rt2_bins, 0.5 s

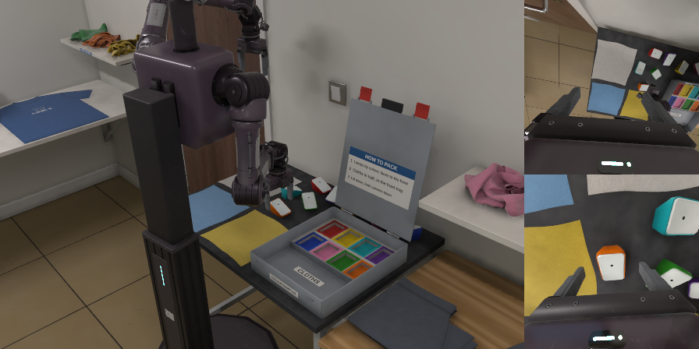R 333 -80 54, 0 0 -100, 99 -16 0, 97. L 490 161 478, 0 0 -100, 0 -100 0, 110. Base. Camera -971 -1297 1137, 62 62 -48, 68 -73 -6

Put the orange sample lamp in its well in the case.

0 128 129 109 128 128 128 44 128 128 128 128 128 128 0 128 128 128
